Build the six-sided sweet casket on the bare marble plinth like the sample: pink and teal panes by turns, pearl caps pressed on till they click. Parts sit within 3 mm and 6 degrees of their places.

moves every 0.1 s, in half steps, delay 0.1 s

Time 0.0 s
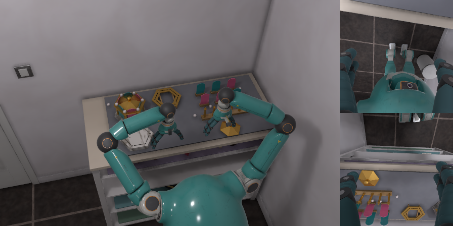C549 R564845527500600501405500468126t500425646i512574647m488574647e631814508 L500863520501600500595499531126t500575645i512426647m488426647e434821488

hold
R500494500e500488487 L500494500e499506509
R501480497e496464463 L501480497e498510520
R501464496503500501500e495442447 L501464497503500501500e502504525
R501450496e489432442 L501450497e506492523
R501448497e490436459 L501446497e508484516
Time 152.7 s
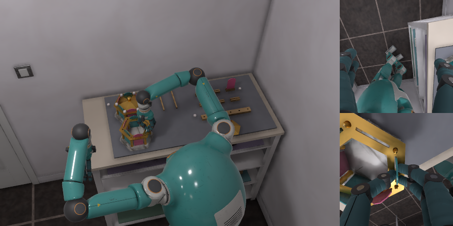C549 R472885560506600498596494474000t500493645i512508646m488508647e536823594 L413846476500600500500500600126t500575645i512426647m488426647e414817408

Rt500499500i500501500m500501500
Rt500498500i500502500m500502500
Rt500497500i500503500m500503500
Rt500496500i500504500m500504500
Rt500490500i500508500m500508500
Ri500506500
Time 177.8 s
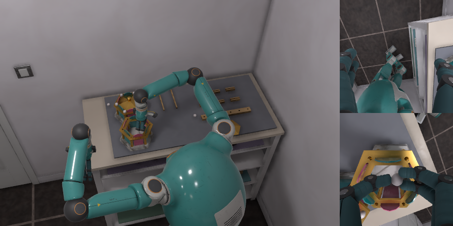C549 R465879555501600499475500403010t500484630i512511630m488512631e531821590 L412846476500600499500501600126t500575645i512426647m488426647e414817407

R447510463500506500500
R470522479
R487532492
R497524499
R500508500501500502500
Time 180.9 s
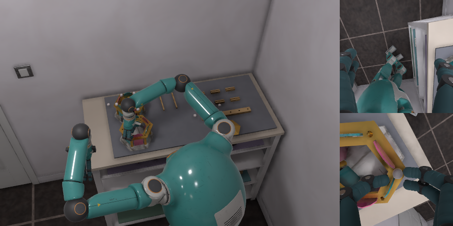C549 R452885547500600499469499405020t500481630i512518631m488518631e518824583 L413846476500600499500501600126t500575645i512426647m488426647e414817407

Ri500495500m500495500
Rt500503500i500495500m500495500
Rt500498500i500499500m500499500
Rt500505496i500495497m500495497
Rt500502500i500498500m500499500
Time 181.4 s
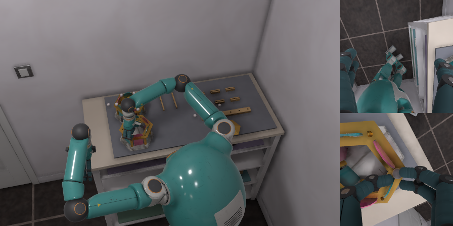C549 R452885547500600499469499405009t500486630i512512630m488512631e518824583 L412846476500600499500501600126t500575645i512426647m488426647e414817407

Rt500505497i500496498m500495498
Rt500509494i500492496m500491495
Rt500499501i500501501m500501501
R500502500
hold
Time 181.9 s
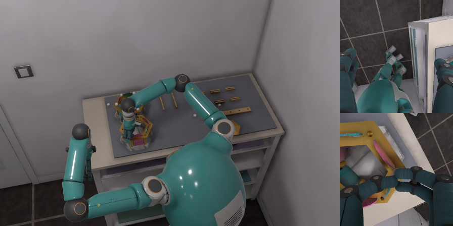C549 R452885547500600499469499405000t500492626i512507628m488506629e518824583 L412846476500600499500501600126t500575645i512426647m488426647e414817407

Rt500498502
hold
R500502500
hold
R500502500
R500506500
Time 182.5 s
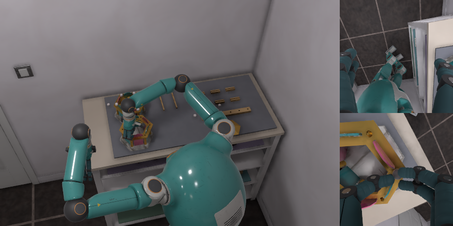C549 R452886547500600499469499405005t500488630i512510630m488510631e518824583 L412846476500600499500501600126t500575645i512426647m488426647e414817407

R500512500
R500518500
R500524500
R500532500
R502538499i500500502
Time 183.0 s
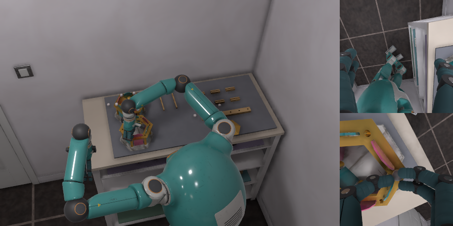C549 R451887547499600499469499405005t500488629i512510628m488510629e518825583 L413846476500600500500500600126t500575645i512426647m488426647e414817407

R503536501t500502500i500500501m500499500
Ri500499502
Rt500503501
hold
R503530501m500498502
R503520501
R503510501
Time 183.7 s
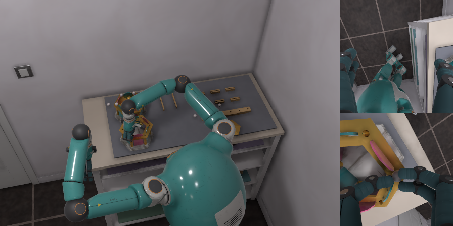C549 R451888547499600499469499405006t500487627i512510627m488510628e518826583 L413847476500600499500501600126t500575645i512426647m488426647e414817407

R501508502501500497500
R501508502t500503500
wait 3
R501508502i500500501m500499500
R501504502t500502500
R501500502t500501500
Ri500501501m500500501
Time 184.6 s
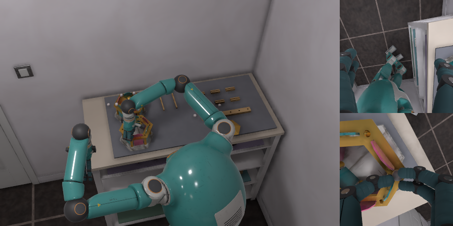C549 R451887547500600500469500405005t500488629i512510629m488510630e517825583 L413846476500600500500500600126t500575645i512426647m488426647e414817407

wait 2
R500506500t500499500
R500510500t500497501i500503501m500503501
Rt500494501i500506501m500507501
Rt500493501i500507501m500508501
Ri500508501m500508501
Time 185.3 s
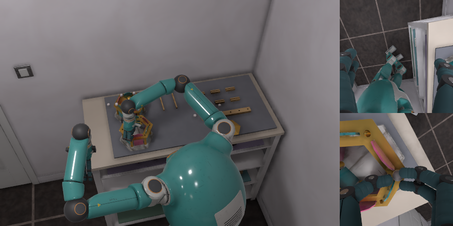C549 R451888547500600500469500405011t500485629i512513630m488513630e517825583 L413846476500600500500500600126t500575645i512426647m488426647e414817407

Ri500504501
Rm500501500
hold
R500496500t500497500i500503500m500503500
R501478502t500495500i500505500m500505500
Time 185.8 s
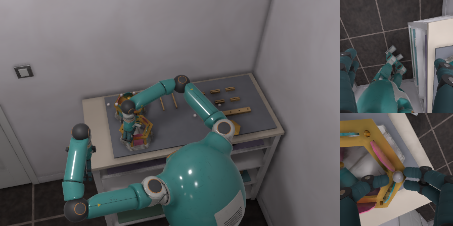C549 R452888547500600500469500405021t500480630i512519631m488518630e517826583 L413846476500600500500500600126t500575645i512426647m488426647e414817407

R505460503
R518462511
R538476525
R560488541500498500500
R579494552501496502500
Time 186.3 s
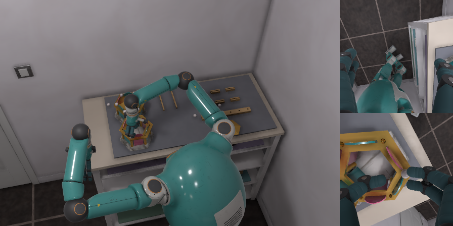C549 R457880551500600500469500405030t500476629i512524631m488523631e522822585 L412846476500600500500500600126t500575645i512426647m488426647e414817407

R589498557e598490545
R591502556500498500500
R589506557500498500500
R589510558500498500500
R589516558500498500500
